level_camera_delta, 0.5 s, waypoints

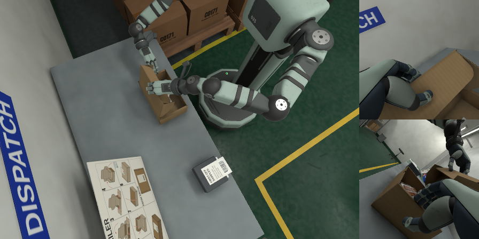R -102 905 554, 20 87 -45, 39 -49 -78, 36, tips 12 15 105, 18 63 105, 3 64 105, -10 64 102. L -79 778 401, -34 85 40, 93 26 25, 23, tips 15 -27 103, 17 -64 105, 3 -62 105, -10 -61 102. Base. Camera 977, 3 95 31, 100 -3 0

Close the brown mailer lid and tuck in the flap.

R500511501503500499485i500499500m500491499r500499500 L519516507496500511501t499501500i500500500m500499500r500499500 B500500500
